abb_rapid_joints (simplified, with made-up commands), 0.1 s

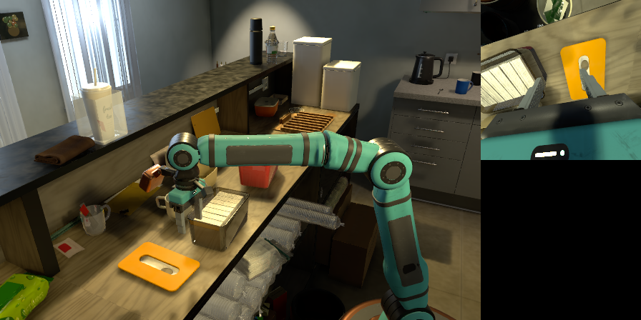R joints -25 11 77 0 91 33, 707 298 146, 0 0 -100, 14 99 0, 70. Base. Camera 226 1089 774, 34 -84 -43, -93 -37 -2
MoveAbsJ [-24.8,11.3,77.2,0.0,91.3,32.9], v10, fine, tool0;
g_MoveTo 70.0;
Set_base [0.0,0.0,0.0];

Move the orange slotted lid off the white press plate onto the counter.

MoveAbsJ [-24.8,11.1,77.3,0.0,91.3,32.9], v300, fine, tool0;
Set_base [19.4,34.1,0.4];
